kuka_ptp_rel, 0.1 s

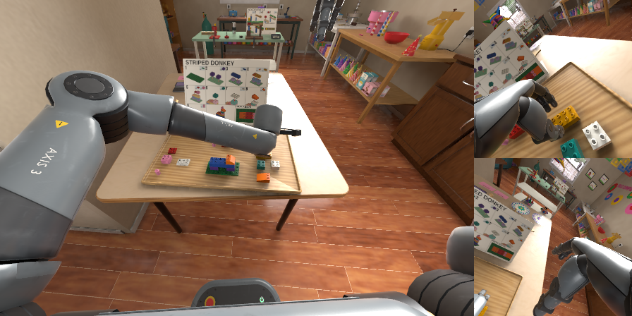R joints 109 65 -66 62 -102 95 -145, 644 -242 1152, 0 0 -100, 95 -30 0, 96, tips 17 -13 122, 29 106 123, 6 107 125, -18 107 121. L joints 101 26 -100 95 61 -62 97, 589 -133 791, 0 -1 -100, -99 11 0, 38, tips 16 -19 124, 26 -74 125, 6 -74 124, -13 -40 67. Torso joints 469. Base. Camera 130 -4 1223, 68 -3 -73, -5 -100 0

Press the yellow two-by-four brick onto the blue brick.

R: PTP_REL {A1 0.02, A2 -0.05, A3 -0.01, A4 -0.03, A5 -0.02, A6 0.01, A7 0.01}
L: GRIP(37.9)
